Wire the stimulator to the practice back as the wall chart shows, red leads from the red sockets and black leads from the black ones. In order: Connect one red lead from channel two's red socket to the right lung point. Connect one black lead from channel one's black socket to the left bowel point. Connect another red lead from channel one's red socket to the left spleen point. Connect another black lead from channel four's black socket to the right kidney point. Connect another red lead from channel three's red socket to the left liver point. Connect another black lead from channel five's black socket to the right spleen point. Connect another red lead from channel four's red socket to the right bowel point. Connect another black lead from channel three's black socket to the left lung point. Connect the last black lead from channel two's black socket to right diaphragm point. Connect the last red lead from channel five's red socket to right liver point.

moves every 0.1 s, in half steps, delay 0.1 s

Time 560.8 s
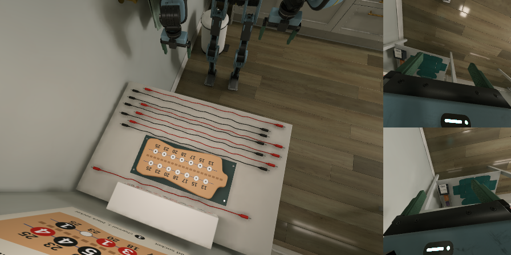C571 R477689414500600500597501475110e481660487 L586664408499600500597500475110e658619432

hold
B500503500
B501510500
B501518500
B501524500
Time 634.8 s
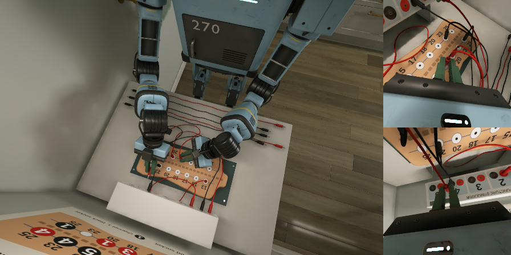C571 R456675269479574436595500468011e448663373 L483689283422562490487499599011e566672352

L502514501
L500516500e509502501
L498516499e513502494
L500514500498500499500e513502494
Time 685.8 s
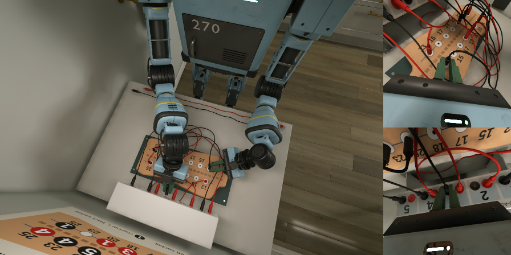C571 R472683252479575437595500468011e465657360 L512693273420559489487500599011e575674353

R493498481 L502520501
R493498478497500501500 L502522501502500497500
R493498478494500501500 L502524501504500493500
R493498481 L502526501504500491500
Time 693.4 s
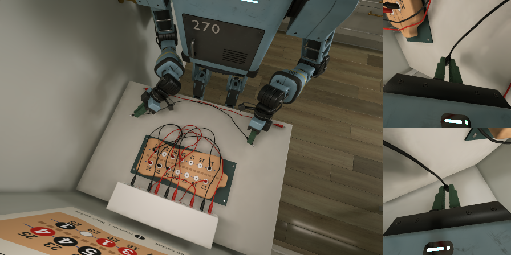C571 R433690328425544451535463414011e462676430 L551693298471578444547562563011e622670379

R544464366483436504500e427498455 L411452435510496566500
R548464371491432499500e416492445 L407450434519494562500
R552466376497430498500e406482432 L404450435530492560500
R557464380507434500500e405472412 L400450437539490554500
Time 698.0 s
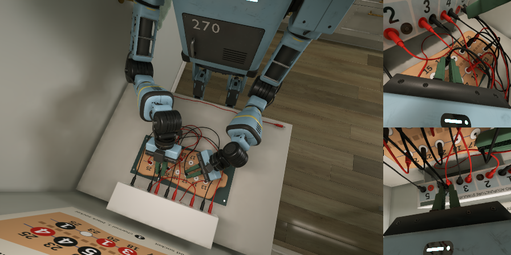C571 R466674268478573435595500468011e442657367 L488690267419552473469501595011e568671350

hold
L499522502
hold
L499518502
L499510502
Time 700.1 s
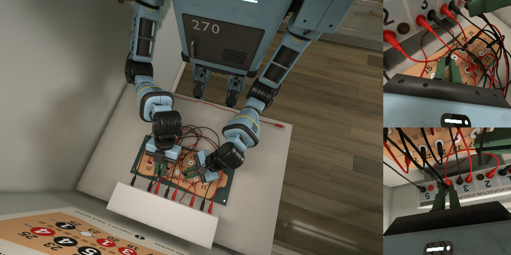C571 R466674268478573435595500468011e441657367 L488690267426562476470500595011e565670347

L500504500
L498506499
L497508501
L498508499
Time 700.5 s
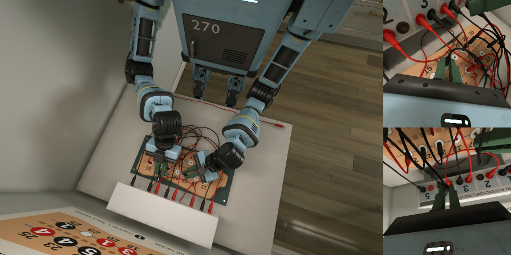C571 R466674268478573435595500468011e441657367 L487691266426562476470500595011e565670347

L500510500501500498500
L500510500502500497500
L502508501503500492500
L506508502504500486500
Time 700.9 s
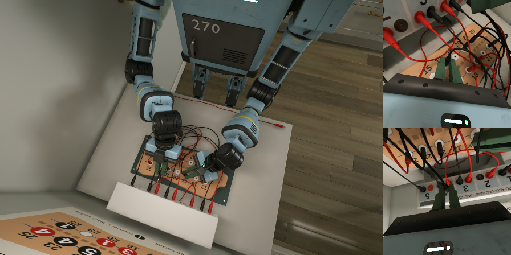C571 R466674268478573435595500468011e442657367 L487692266427564477470500595011e565669346

L511508502505500484500
L515510503504500486500
L517510504505500489500
hold
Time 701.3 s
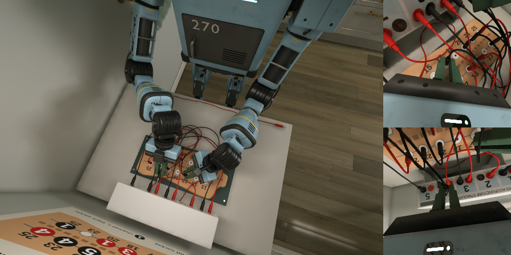C571 R466674268478573435595500468011e441657367 L488692267432570478470500595011e564668344

hold
hold
hold
L506510502
L504518501
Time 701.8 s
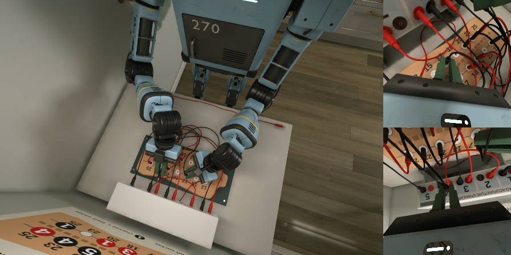C571 R466674268478573435595500468011e442657367 L488692267432570479470500595011e564668344

L504524501
L503522502502500494500
L504524501503500492500
L504526501504500491500
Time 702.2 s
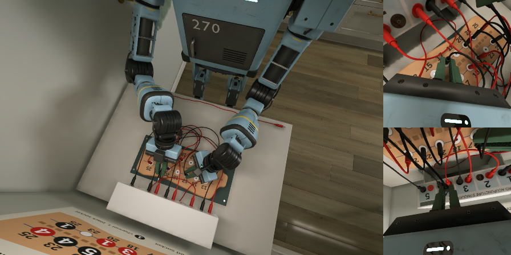C571 R466674268478573435595500468011e442657367 L488693267433571479470500595011e564668344

L504528501504500491500
L504528501503500492500
L504528501503500495500
hold
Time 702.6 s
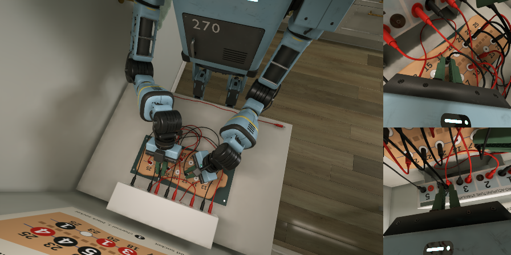C571 R466674268478573435595500468011e442657367 L488694267433571479470500595011e564668344

hold
hold
L503528502504498491500
L503526502503500488500
L503528502503500488500
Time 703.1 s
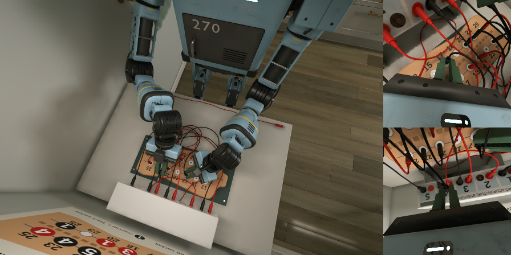C571 R466674268478573435595500468011e442657367 L488694267434572478470501595011e564668344

L502528501505500489500
hold
L502528501505500492500
hold
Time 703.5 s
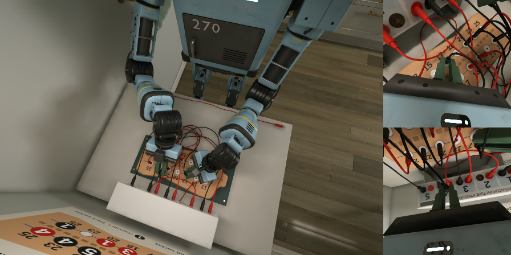C571 R466674268478573435595500468011e442657367 L488694267436574479470501595011e563667343

hold
hold
L503530502
hold
L505530503
L505532503
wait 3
L505532503504500493500
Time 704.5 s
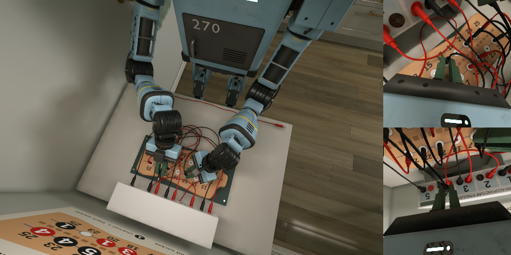C571 R466674268478573435595500468011e442657367 L488694267435573479470501595011e563668343

L507534504502500497500
L507530504502500501500
L507526504501500503500
L507526504502500501500
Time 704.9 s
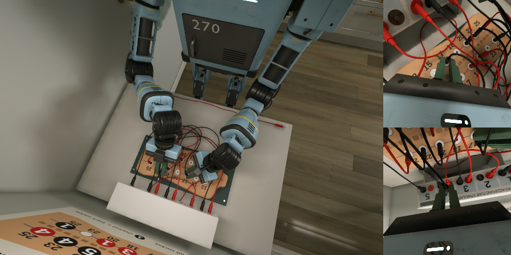C571 R466674268478573435595500468011e441657367 L489695267432570478470501595011e564669345

L507528504
hold
hold
L505516503
L503506502504500493510
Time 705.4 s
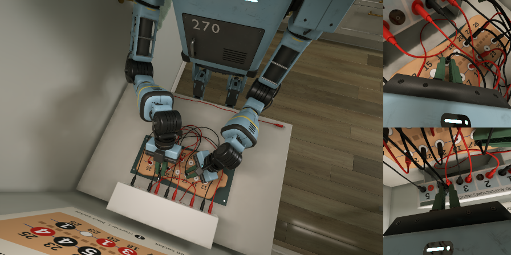C571 R466674268478573435595500468011e441657367 L489695267431569477470501595011e565669346

L503502502503500495508
hold
hold
L502502501501500498500
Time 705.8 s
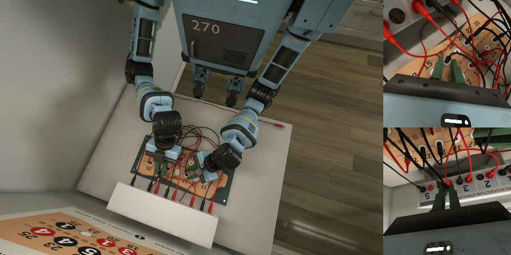C571 R466674268478573435595500468011e441657367 L489695267433571478470500595019e564669345

L505496503
L511484505
L517468506
L522452507
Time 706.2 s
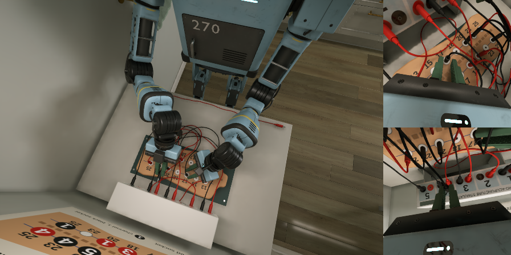C571 R466674267478573435595500468011e441657367 L491692268433571478470500595019e565669346

L525444509499502497500
R503504499 L530444512496502495500
R515504495 L553458525492506487500
R535504490 L579478540485512476503e559518508
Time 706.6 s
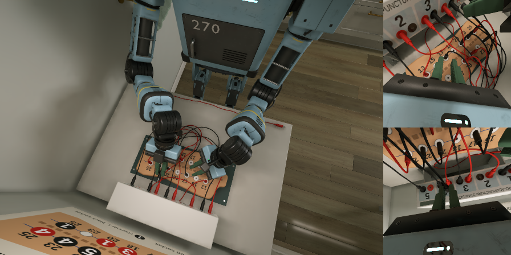C571 R466674267478573435595500468011e443657367 L497679270435572477471504596019e569670346

R569504478 L603496550480518468500
R597504465502498501500 L618508557477520461500
R596510460e570476455 L620516561477524459500
R578520458 L618524560478528460500
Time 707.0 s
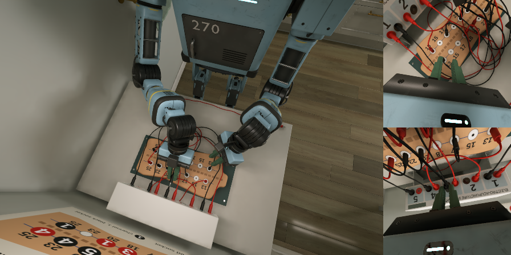C571 R483674261478573435595501469011e456654358 L520678282452583472487525596022e588674351

R542534458 L610530558482530462500
R510542459 L599530550487526465500e603490529
R494536470 L566522534492518476500
R493524481 L536514518495512485500
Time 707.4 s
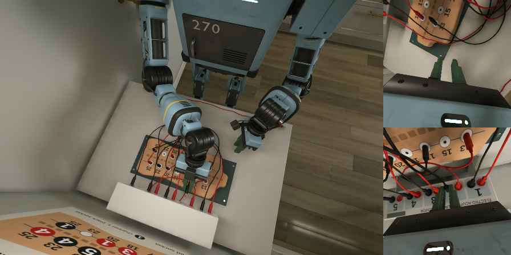C571 R490681252478573435595501469011e463650353 L543684293470590468514537592022e609673357

R495514492 L515508507
hold
hold
R497500501
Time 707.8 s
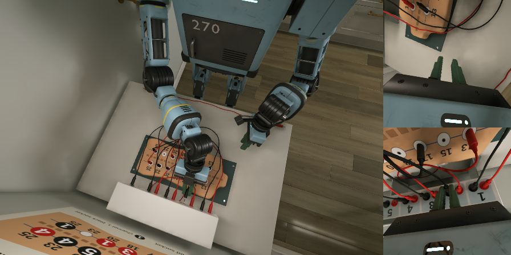C571 R490683250478573435595500469011e464650353 L546685295472591468519538591022e611672358

R497500498500502500500
R495500492
R496500488
R495500485
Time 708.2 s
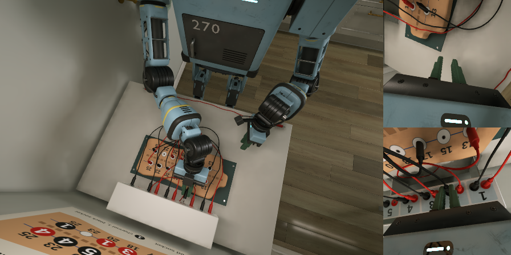C571 R489683249478573435595500468011e464649352 L546685295472591468519538591022e611672358

R497502486
R497500491
R497500493500500500500
hold
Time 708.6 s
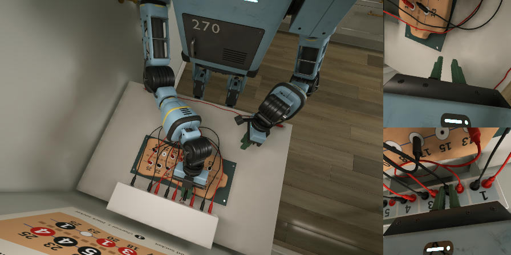C571 R488683248478574436595501468011e465648351 L546685295472591468519538591022e611672358

hold
R497502493
R494500487
R492500483
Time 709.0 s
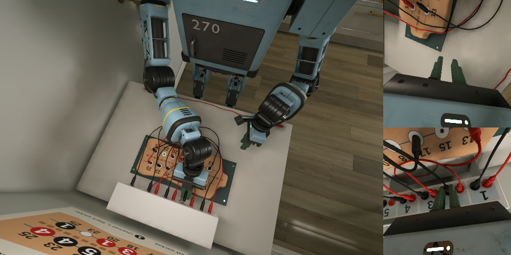C571 R488683247478574436595501468011e465647350 L546685295472591468519538591022e611672358

R491500480497500501500
R490500479
R491498480494500501500
hold
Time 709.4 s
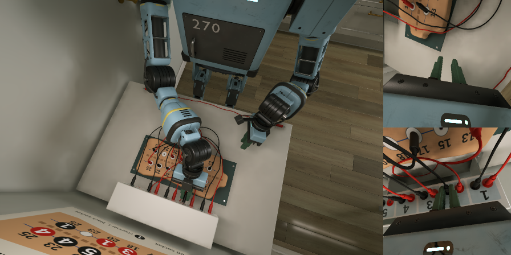C571 R488683246478574436595501468011e466646350 L546685295472591468519538591022e611673358

R492498483
R492498483497500501500
hold
hold
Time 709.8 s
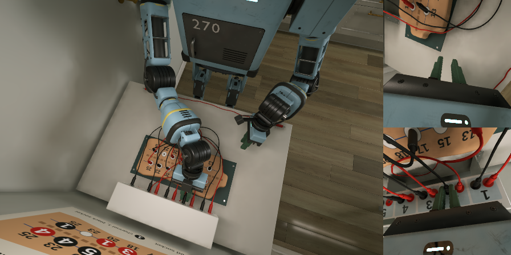C571 R488683246478574437595501468011e466645349 L546685295472590468519538591022e611672358

hold
R496500495
R500500507496500502510
R501500510497500501508
hold
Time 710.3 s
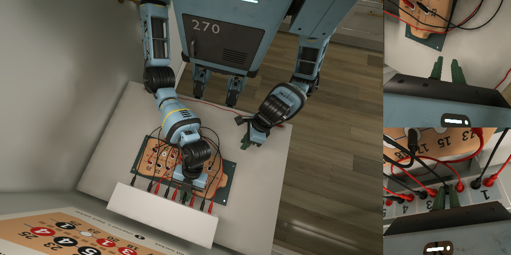C571 R488683246478574436595501468021e465647351 L545685294472591468519538591022e611672358

hold
L503500502501500498504
R502494504 L518500509501498491500
R503482509 L537502520501496484500
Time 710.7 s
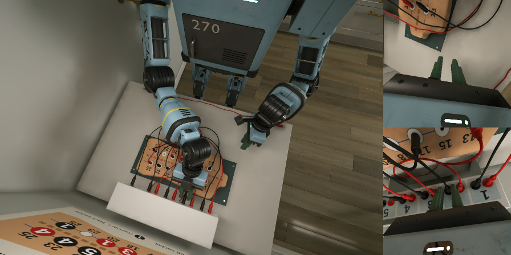C571 R488683247478573436595500468019e465648351 L546685295473591469519537591026e612672358

R505464518 L571510534501500472500
R507452526 L599522545499506461500
R502452537493498496500 L613536547494518458500e601458532
R492462549484496492500 L610548543492530457500e615442536
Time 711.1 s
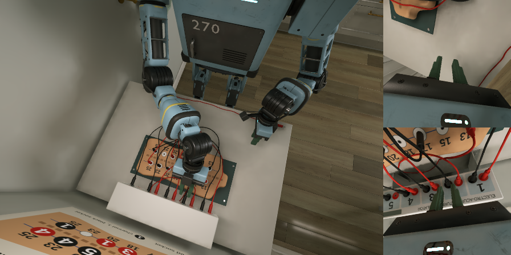C571 R489675252479573435595499468019e461651354 L563688303494595468529532590026e627667363

R474484569474496485500 L598550544493534455500e596442532
R463500586466496478503 L585546546494532453500e570450524
R453516601469500475500 L574538551496524447500e539468513
R447514607470506476500 L565526554498518444500e513488506
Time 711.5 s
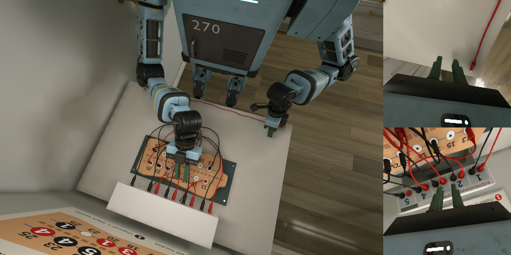C571 R483673268490561421594481473022e446665376 L585699313519590462559520578026e643656369

R441520609478518479500 L547516545502510453500e499502504
R436530613491530480500 L531510532502504468500
R433526614503544485500e504524608 L515502514499502483500
R429534616512554489500e522520591 L506502506
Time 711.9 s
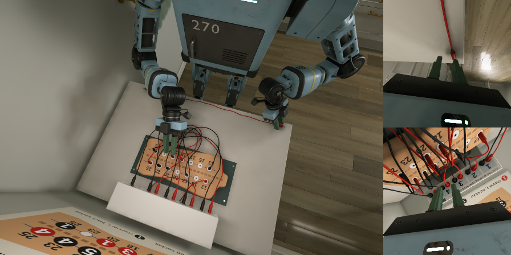C571 R470677293485553416584462461022e441673404 L594702322543581459568501573026e643656370

R431534613516560494500e537518572
R436534613522562495500e547516557
R439538616525564497500e549512546
R443538618527564499500e548508541
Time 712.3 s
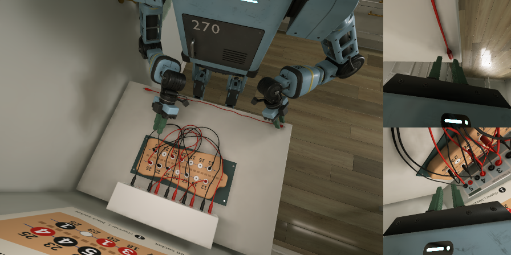C571 R455683318455564438556466425022e449676418 L594702322544580459568500573026e643656370

R449540622527560499500e550506544
R455542628527558499500e564504556 L500500500
R463544631525554497500e533498555
R469544632524550496500e505490558
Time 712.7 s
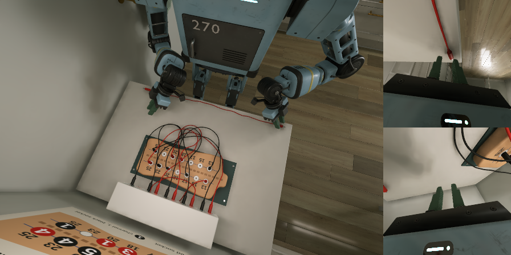C571 R445692345437574475517482403022e459676430 L594702322543580459568500573026e643656370

R469544628521542497500e506484568
R475542622519536496500e512480573
R484534594515526495500
R491520561509516497500e520488539
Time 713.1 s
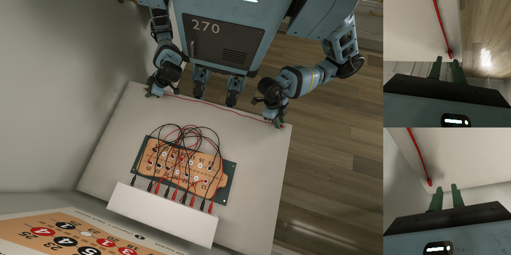C571 R439701372436577505488497401022e460672445 L594702322543580459568500573026e643656370

R495510530506508499500e520494520
hold
hold
hold
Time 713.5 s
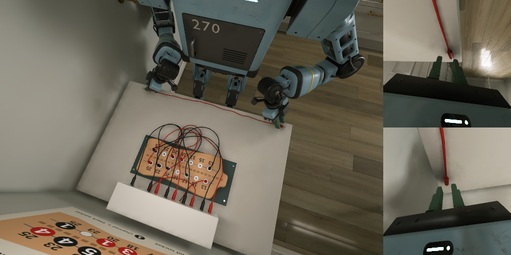C571 R438702377438577511483500401022e462671447 L594702322543580459568500573026e643656370

R498508499e509502501 L502506501
R495514497e515502503 L504514501
R494520498 L506520502501500498500
R495522497 L503522502
